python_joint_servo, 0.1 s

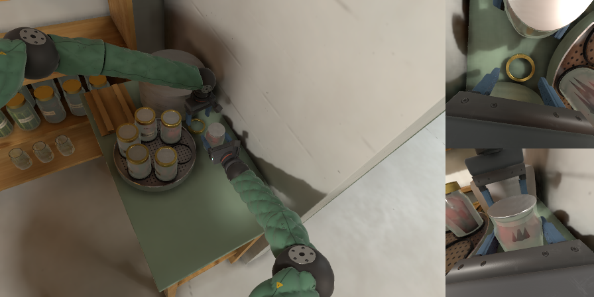R joints 76 13 -125 61 -110 -33 19, 961 121 881, 43 89 -16, 90 -43 1, 77. L joints 81 26 -108 59 94 -67 108, 983 221 885, 0 0 -100, -96 27 0, 81. Torso joints 841. Base. Camera 374 -191 1811, 51 22 -83, 61 -78 16
right.servo_j([1.329, 0.231, -2.181, 1.067, -1.920, -0.579, 0.336])
right.gripper.move(0.077)
left.servo_j([1.407, 0.446, -1.877, 1.023, 1.635, -1.163, 1.883])
left.gripper.move(0.081)
torso.move(0.841)
base.move(0.000, 0.000, 0.000)

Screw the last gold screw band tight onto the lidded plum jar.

right.servo_j([1.330, 0.230, -2.182, 1.066, -1.920, -0.579, 0.338])
right.gripper.move(0.067)
left.servo_j([1.392, 0.438, -1.881, 1.006, 1.633, -1.147, 1.877])
